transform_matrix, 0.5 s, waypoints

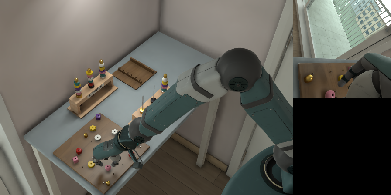R 476 346 47, 10 -9 -99, 66 75 0, 14, tips 15 26 125, 15 67 126, 7 43 74. Base. Camera -91 673 1090, 51 -44 -74, -64 -76 2
matrix: -0.748 0.656 0.100 0.476 0.651 0.754 -0.087 0.346 -0.133 0.000 -0.991 0.047; gripper: 0.014; thumb: 0.015 0.026 0.125; index: 0.015 0.067 0.126; middle: 0.007 0.043 0.074
base: 0.000 0.000 0.000

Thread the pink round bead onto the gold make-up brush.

matrix: -0.748 0.656 0.099 0.477 0.650 0.754 -0.088 0.346 -0.133 -0.001 -0.991 0.025; index: 0.015 0.068 0.126; middle: 0.007 0.043 0.073
